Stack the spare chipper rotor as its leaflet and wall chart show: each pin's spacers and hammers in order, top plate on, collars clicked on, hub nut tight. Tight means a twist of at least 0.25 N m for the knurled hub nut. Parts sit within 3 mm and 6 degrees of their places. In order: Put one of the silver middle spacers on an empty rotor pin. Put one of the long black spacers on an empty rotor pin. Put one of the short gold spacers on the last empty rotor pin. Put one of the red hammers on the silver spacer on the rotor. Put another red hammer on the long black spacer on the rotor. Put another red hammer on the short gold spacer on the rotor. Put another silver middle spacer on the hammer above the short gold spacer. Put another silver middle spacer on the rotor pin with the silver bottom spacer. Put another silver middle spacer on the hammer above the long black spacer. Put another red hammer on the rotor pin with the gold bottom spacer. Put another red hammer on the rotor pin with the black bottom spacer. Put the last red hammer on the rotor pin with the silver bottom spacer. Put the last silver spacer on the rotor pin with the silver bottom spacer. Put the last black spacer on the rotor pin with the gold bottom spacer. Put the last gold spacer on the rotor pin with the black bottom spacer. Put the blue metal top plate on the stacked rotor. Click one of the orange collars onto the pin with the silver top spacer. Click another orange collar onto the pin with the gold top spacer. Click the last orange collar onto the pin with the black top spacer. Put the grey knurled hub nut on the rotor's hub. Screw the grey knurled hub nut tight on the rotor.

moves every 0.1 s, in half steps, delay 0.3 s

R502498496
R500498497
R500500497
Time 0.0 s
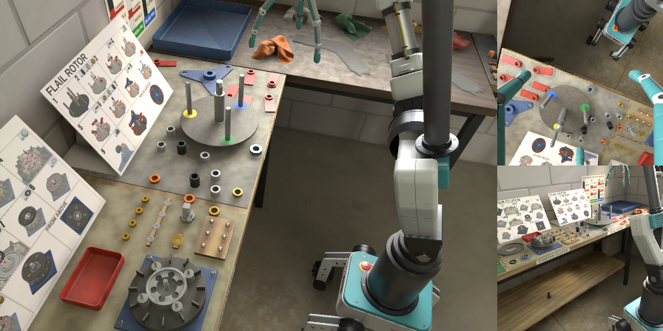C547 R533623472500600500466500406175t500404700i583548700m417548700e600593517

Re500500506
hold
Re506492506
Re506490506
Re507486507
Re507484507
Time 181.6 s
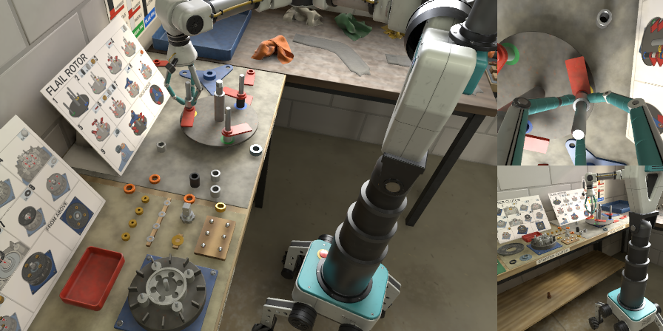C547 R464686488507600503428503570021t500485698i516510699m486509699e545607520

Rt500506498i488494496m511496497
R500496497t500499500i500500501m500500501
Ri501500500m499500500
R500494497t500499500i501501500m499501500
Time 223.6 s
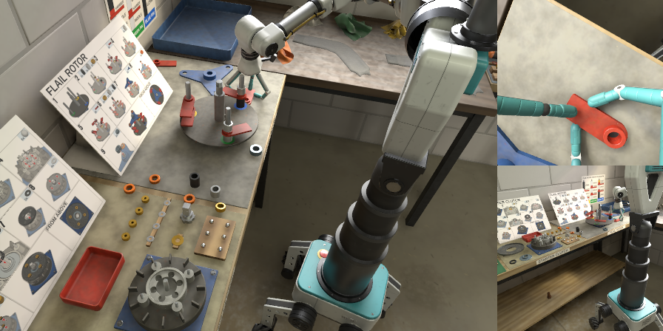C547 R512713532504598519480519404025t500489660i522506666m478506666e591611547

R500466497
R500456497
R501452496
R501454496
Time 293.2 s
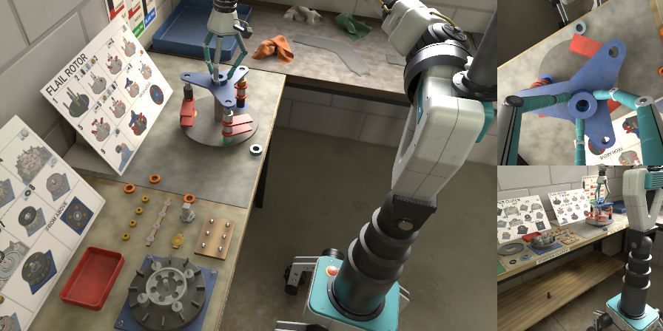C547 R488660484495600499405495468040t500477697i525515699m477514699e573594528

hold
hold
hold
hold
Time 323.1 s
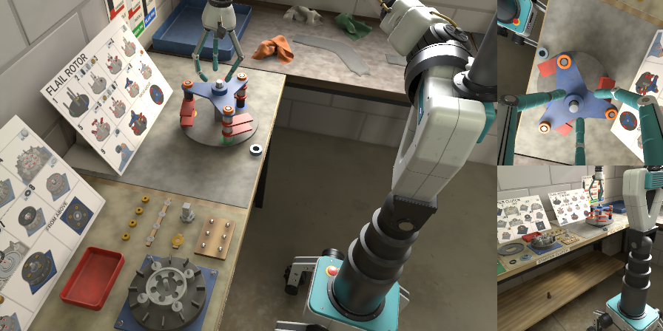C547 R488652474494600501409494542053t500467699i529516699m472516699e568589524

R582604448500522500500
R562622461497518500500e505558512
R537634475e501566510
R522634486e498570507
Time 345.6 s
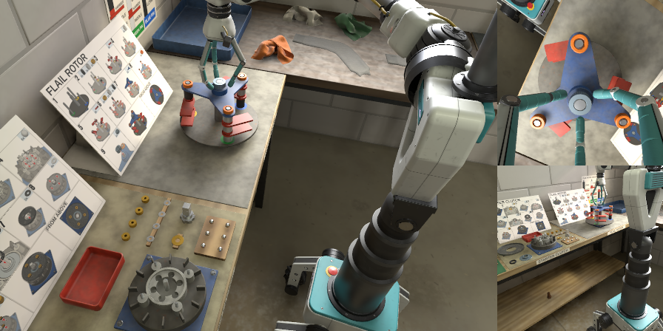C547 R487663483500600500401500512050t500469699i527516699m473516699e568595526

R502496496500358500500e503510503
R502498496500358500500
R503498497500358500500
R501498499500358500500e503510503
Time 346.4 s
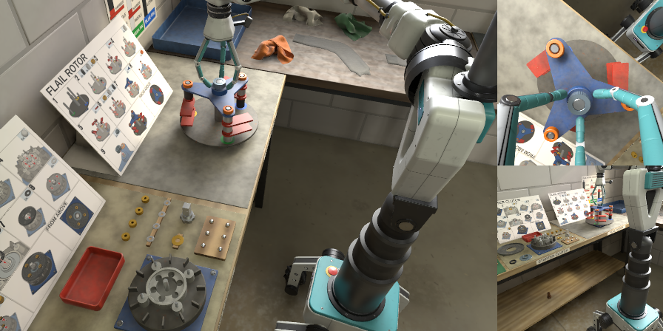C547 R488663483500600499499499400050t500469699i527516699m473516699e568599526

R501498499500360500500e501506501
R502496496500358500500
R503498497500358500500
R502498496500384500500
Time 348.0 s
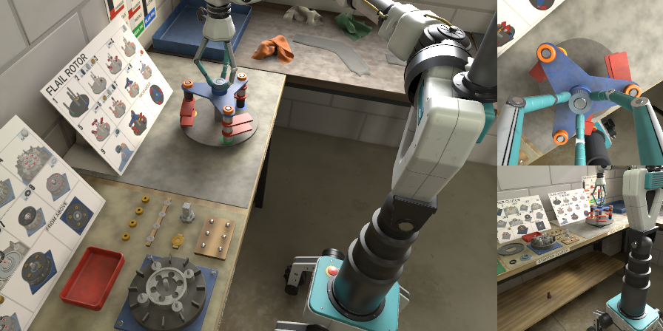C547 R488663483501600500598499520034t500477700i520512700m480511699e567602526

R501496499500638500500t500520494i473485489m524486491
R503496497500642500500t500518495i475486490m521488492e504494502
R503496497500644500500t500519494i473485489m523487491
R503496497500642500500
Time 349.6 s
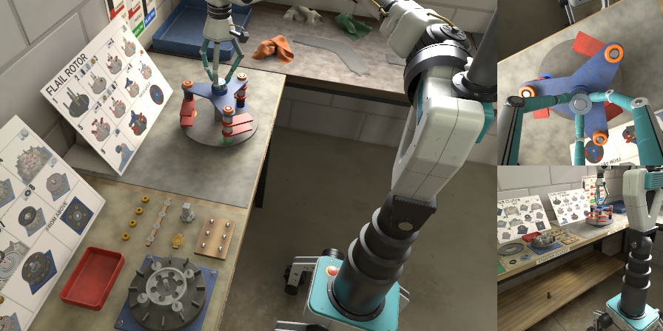C547 R487664483499600500404500471029t500479697i519511698m482510698e569597526

R502496493500642500500
R502496493500642500500
R500496494500642500500
R500496494500642500500
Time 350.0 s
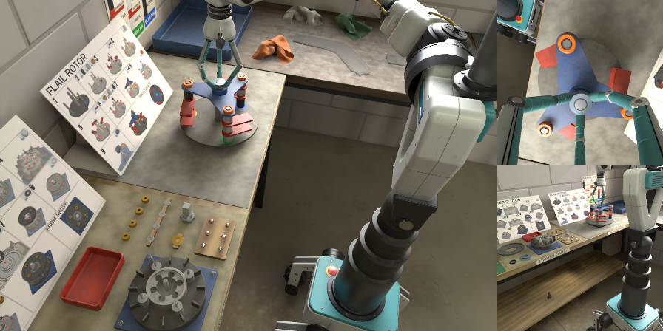C547 R488664483500600501415500552029t500479697i519511698m482510698e569595526

R500496494500642500500
R499496496500642500500t500525491
R499496496500636500500
R500496497500596500500
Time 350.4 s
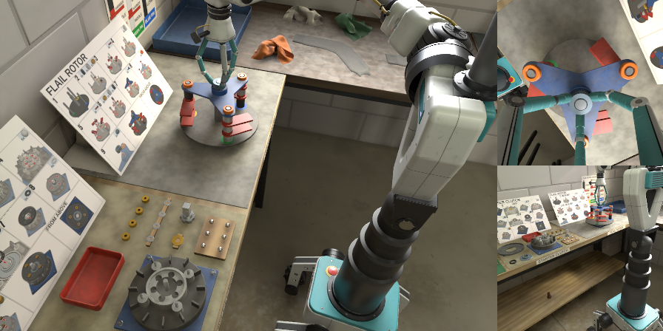C547 R488664483500600500482500598029t500480697i519511698m482510698e568594526

R500496497501552501500
hold
hold
Rt500525492i464479483m534483485
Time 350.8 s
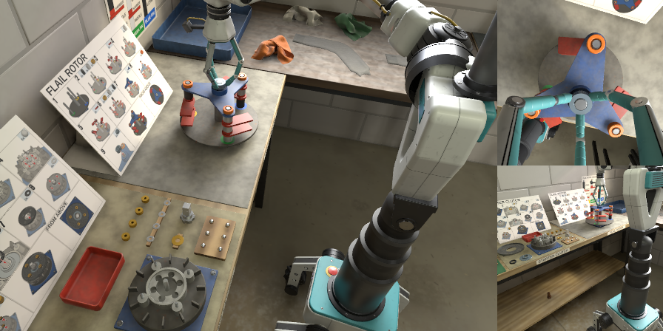C547 R488664483501600500550500587029t500479697i519511698m482510698e568594525

hold
Rt500513496i481489493m518491494
R500494497t500500499i500499500m501500500
Rt500499500i501500500m499500500
Rt500499500i501500500m499500500
Rt500498500i501500500m499500500
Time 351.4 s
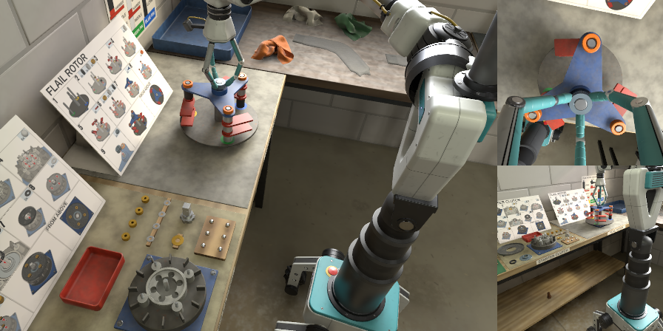C547 R488664483500600501553499585030t500479698i520511699m482511698e568594525

Rt500498500i502501500m499501500
R503496497500474500500t500494501i505503500m495503500
R503498497500430500500t500494501m494504500
R503498497500388500500t500495501m496503500
R501498499500366500500m498501501e504490502
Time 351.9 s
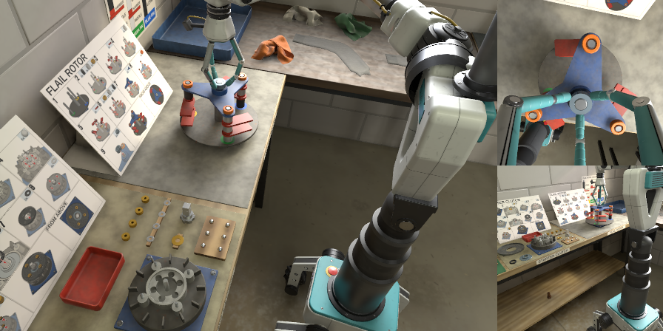C547 R487663483500600501553499585036t500476698i522513699m479512698e568594525

R501498499499360499500t500499501
R500496497500358500500
R502498496500358500500i501500500e503506503
R503500497500358500500
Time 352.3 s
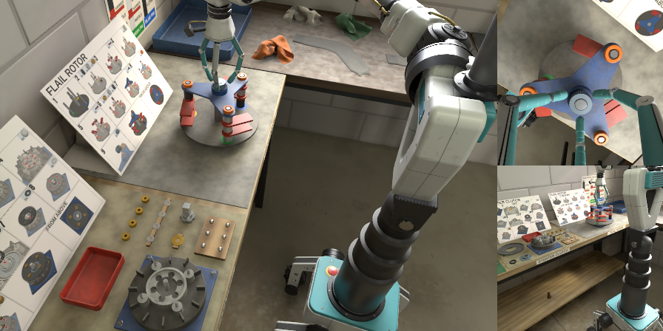C547 R488663483500600500503500600049t500469699i526515699m473516699e569595526

R503496497500358500500
R502496496500356500500
R500498497500356500500e499512501
R501498499500356500500
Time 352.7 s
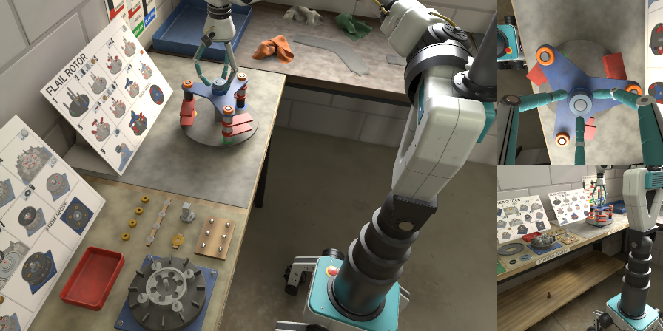C547 R487663483500600500428500569050t500469700i527515699m473515699e569594526

R501498499500358500500
R501496499500358500500e503508503
R500498497500358500500
R502498496501358501500
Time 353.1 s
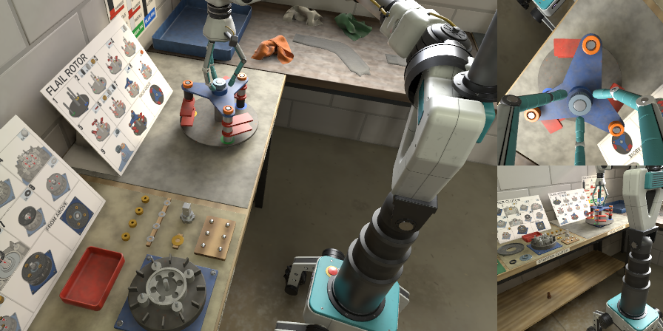C547 R487663483500600500400500491050t500469700i527515699m473515699e569596526

R502498496501358501500
R503498497500356500500e503510503
R501496499500356500500
R500496497500356500500
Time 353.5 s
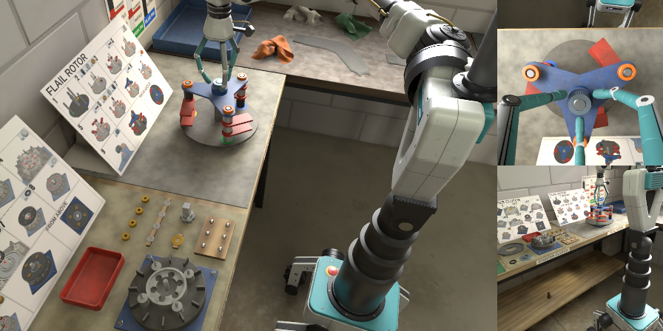C547 R487663483500600499440499420050t500469700i527515699m473515699e568598526

R502498496501358501500e501508501
R502498496501358501500
R500498497501358501500
R501498499500358500500
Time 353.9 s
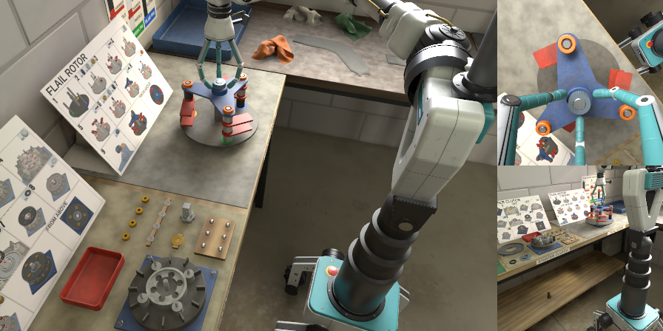C547 R488663483500600499521499402050t500469700i527515699m473515699e568600526

R501498499500358500500e501506501
R503498497500356500500
R502496496501382501500
R502498496501428501500
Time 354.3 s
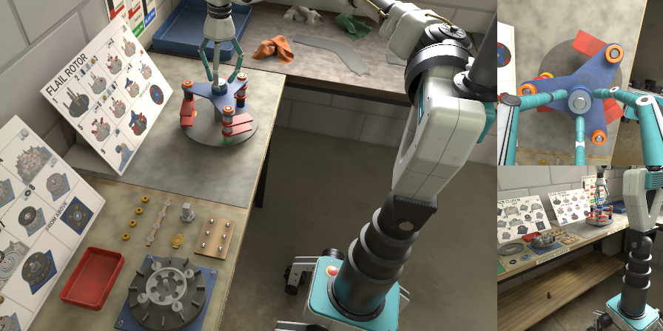C547 R487663483500600500587500450050t500469700i527515699m473515699e568601526

R500498497500468500500
hold
R501496499500498500500
hold
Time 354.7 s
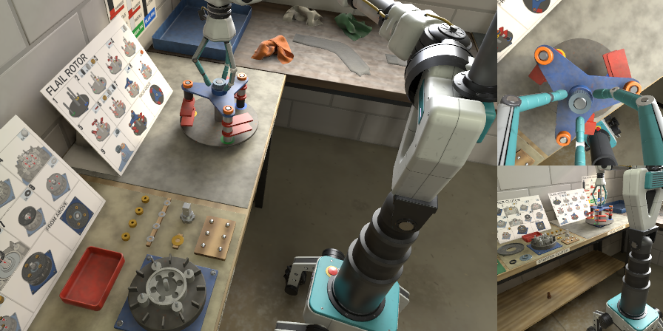C547 R488663483500600500598500518050t500469700i527515699m473515699e568602526

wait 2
R502498496t500506500i496498501m505497500
R502500496t500511500i491495501m510495500
Rt500501500i495497500m505498500
R500498497500508500500t500508498i489494497m510494497
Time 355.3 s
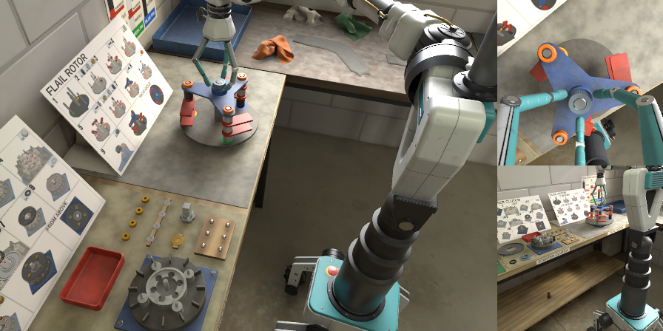C547 R488663483500600500597500522049t500469700i527515699m473515699e568602526

R501498499500548500500t500519494i478488492m521487492
R500498497500592500500t500529489i466481484m534480484e504492502
R503498497500626500500t500529489i464480483m535480483
R503496497500638500500
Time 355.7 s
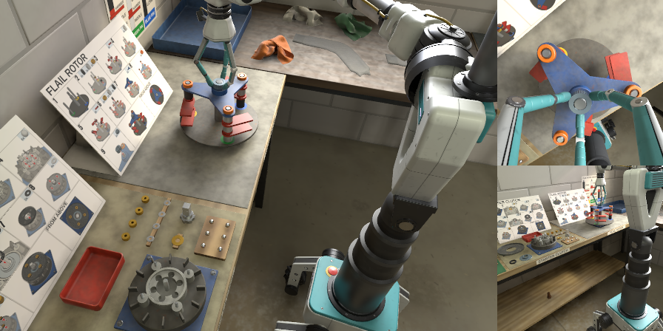C547 R488664483500600500598500519032t500477699i520511699m481511699e568602526

R503496497500642500500t500527490i464479483
R503496497501642499500e504494502
R504496496501642499500
R504496496500642500500
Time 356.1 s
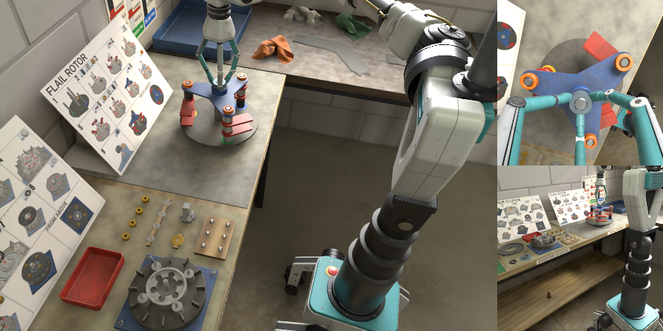C547 R487664483500600499587500451029t500479698i519511699m483510698e568601526

R504496496500642500500e504494502
R504496496500642500500i464480483m535482484
R504496496500642500500e503490500
R506496495500642500500
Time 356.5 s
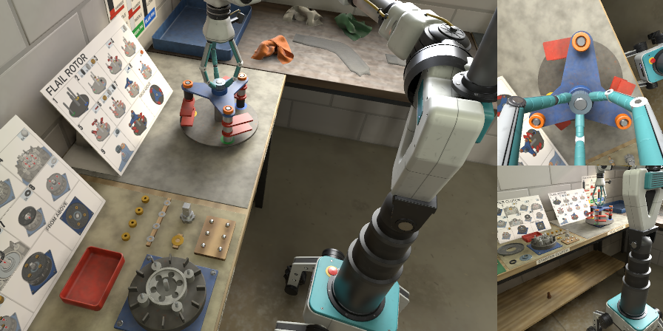C547 R487664483500600500521500402029t500479698i519511699m482510698e568600526

R505496493500642500500e503490500
R505496493500642500500e503490500
R505496493500644500500e503490500
R503496492500644500500i465478482m536483483e503490500
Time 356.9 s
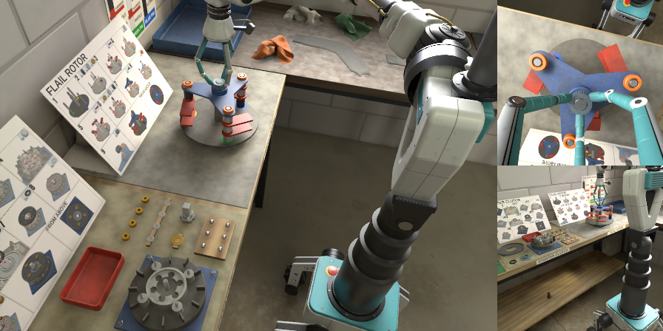C547 R487664483500600500441500419029t500480698i519511699m482510698e568599526

R502496493500642500500e503490500
R502496493500642500500
R502496493500642500500
R502496493500642500500
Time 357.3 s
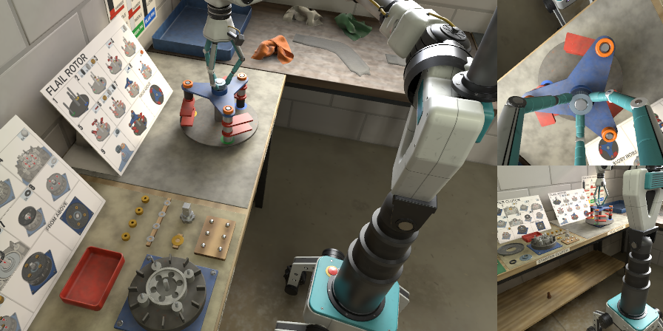C547 R488664483500600500400500491029t500480698i519511699m483511698e569597526

R499496493500642500500i464479483e503490500
R499496493500642500500
R499496496500642500500
R499496496500642500500
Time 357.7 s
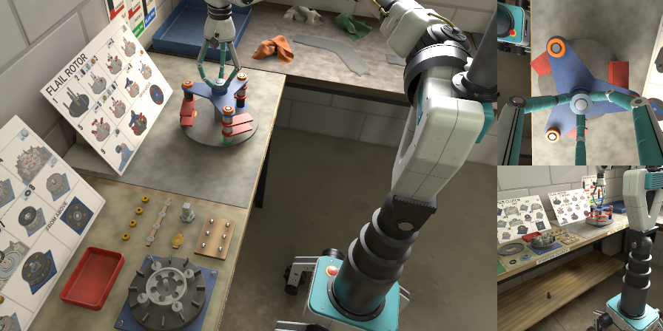C547 R488664483500600500426500568029t500480698i520511699m483511698e569595526

R499496496500642500500
R499496496501636501500
R500496497501596501500
R500496497500552500500
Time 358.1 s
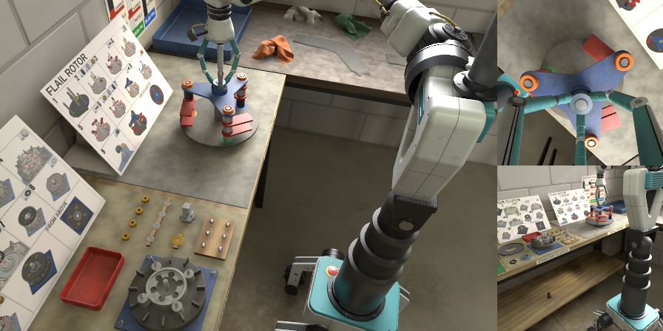C547 R488664483501600500501500600029t500480698i520511699m483511698e568594525

Rt500526491i463480483
hold
hold
hold
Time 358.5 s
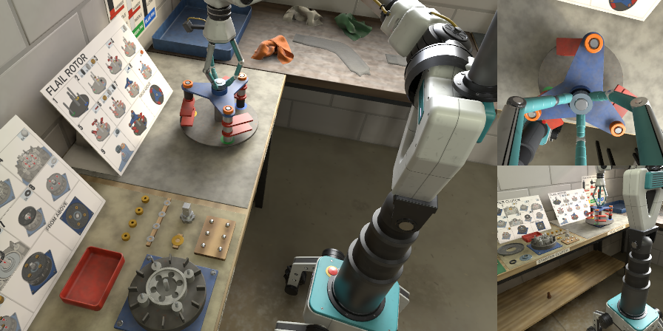C547 R488664483500600500551500586029t500480698i520511699m483511698e568593525

R501494499t500513496i481490493m519491493
Rt500499500i500500501m500500501
Ri501500500m499500500
Rt500499500i501501500m499501500
Rt500499499i501501499m499501499
R501496499501492501500t500498500i502501500
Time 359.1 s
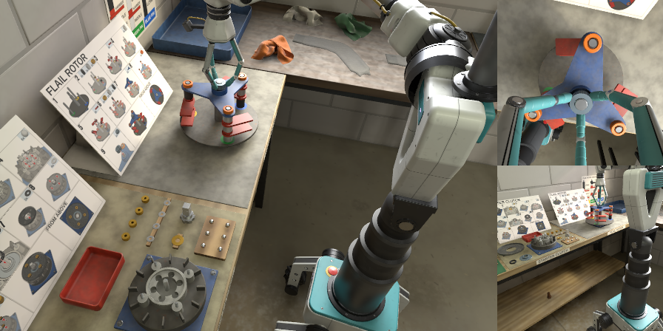C547 R488664483501600500552500585033t500478698i521512700m481512699e569593525

R501496499501454501500t500493501i505503500m494503500
R502498496500408500500t500493501e500496500
R502500496500374500500t500495501m495502501
R502498496500362500500
R502498496500360500500e499510501
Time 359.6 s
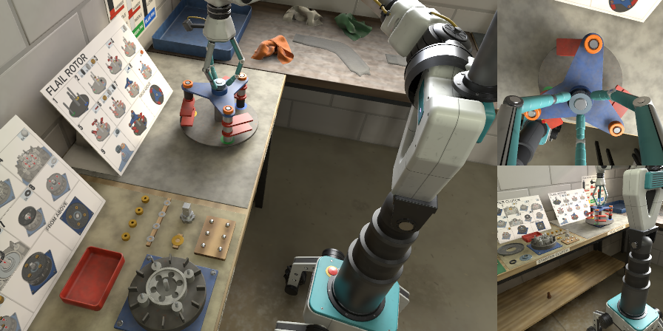C547 R487663483500600500546500589040t500474698i524514699m478513699e569593526

R501498499500358500500
R501498499500358500500
R501496499500358500500m499500500e499512501
R502496496500358500500
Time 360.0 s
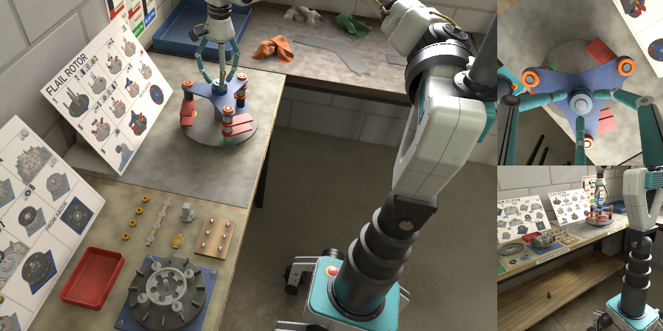C547 R488664483500600500471500596049t500469699i527516699m473515699e569594526

R500496497500358500500
R502498496500358500500e503508503
R501498499500358500500
R503498497500358500500
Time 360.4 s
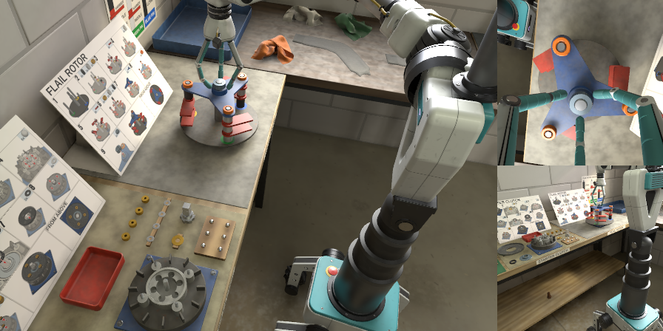C547 R488664483500600500409500543050t500469699i527516699m473515699e569596526

R502498496500358500500
R500498497500358500500e503510503
R500498497500358500500
R501496499501358501500
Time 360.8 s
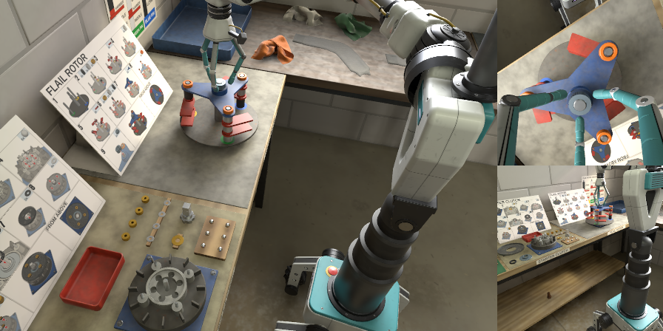C547 R488664483500600500408500461050t500469699i527516699m473515699e568597526

R502498496501356501500e503510503
R501498499500356500500
R503498497500358500500
R500496497500358500500e501508501
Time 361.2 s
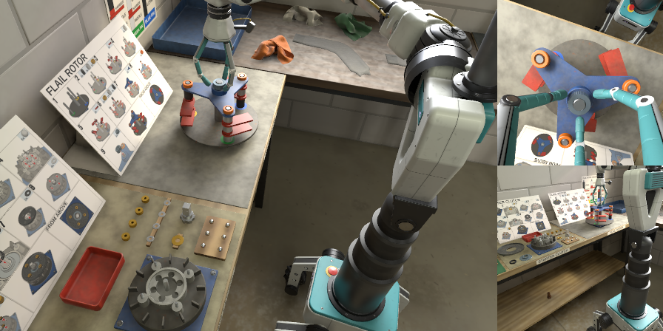C547 R488664483500600500468500405050t500469699i527516699m473515699e568599526

R500498497501358501500
R500496497501358501500
R502498496500358500500
R502498496500358500500e501506501
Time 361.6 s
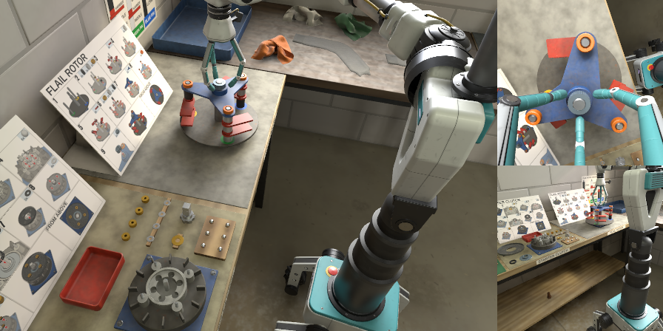C547 R488664483500600499550499413050t500469699i527516699m473515699e568601526

R503498497500366500500
R503496497501404501500
hold
R500498497500482500500
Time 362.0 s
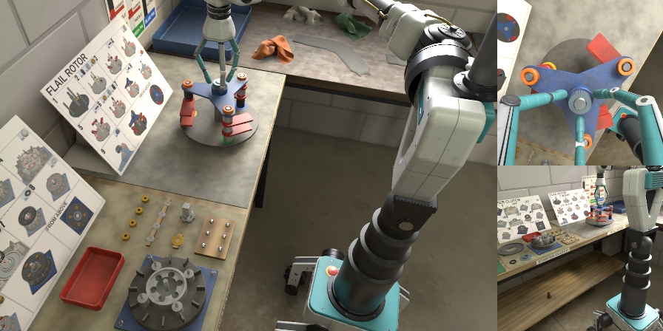C547 R487664483500600500598500479050t500469699i527516699m473515699e568602526

hold
hold
hold
Rt500505500i496497500m505498500
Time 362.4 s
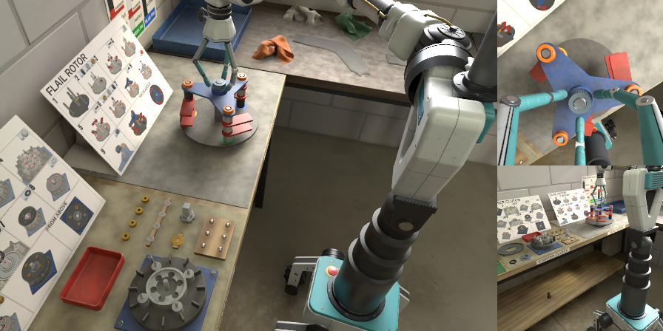C547 R488664483500600500598500521050t500469699i527516699m473515699e568602526

R501498499t500511500i491495500m510495500
Rt500504499i495497499m505497499
Rt500513496i483490495m517490495
Rt500523492i471483488m528484488
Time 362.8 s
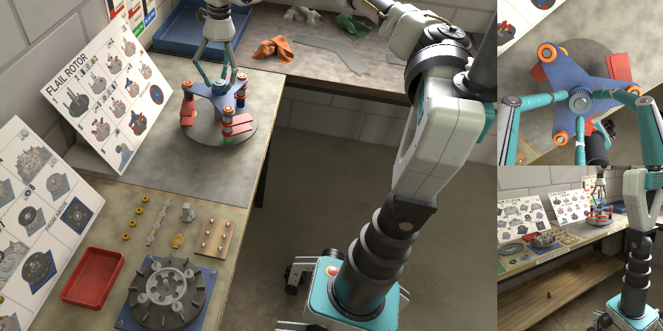C547 R487664483500600500598500522043t500472699i524514699m476514699e567602526

R502498496500508500500t500529490i464479484m535480484
R503498497500550500500t500528490
R503498497500598500500
R503498497500632500500e504494502
R503498497500646500500
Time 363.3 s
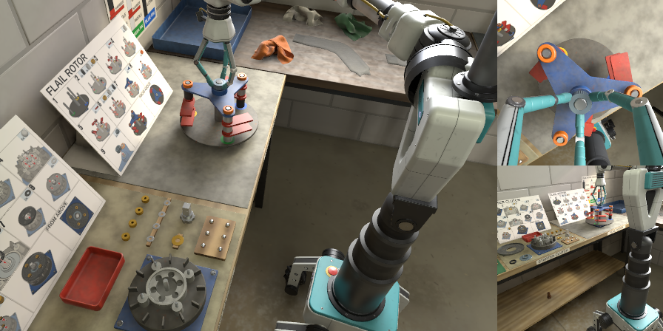C547 R487664483500600500598500521030t500479698i519511698m482510698e568602526

R503496497501648499500
R503498497501650499500e504492502
R503498497500650500500
R504498496500650500500
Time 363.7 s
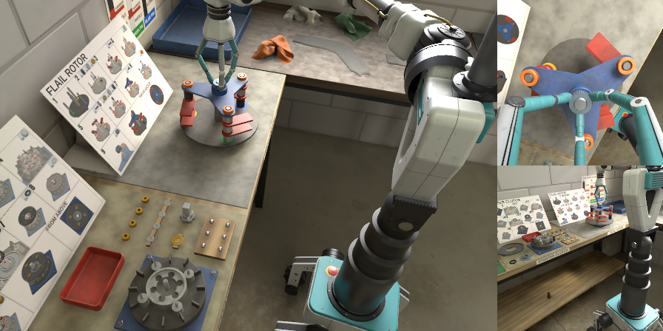C547 R487664483500600499590500457029t500479698i519511698m482509698e568601526

R504498496500650500500e503490500
R504498496500650500500m534483484
R504498496500650500500
R504498496500650500500e503490500
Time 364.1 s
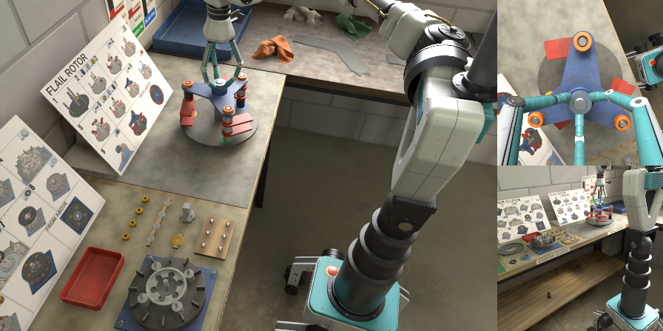C547 R487664483500600500524500403029t500479698i519511698m482509698e568600526

R503498495499650499500
R505496493499650499500
R505498493500650500500
R503498492500650500500e503490500
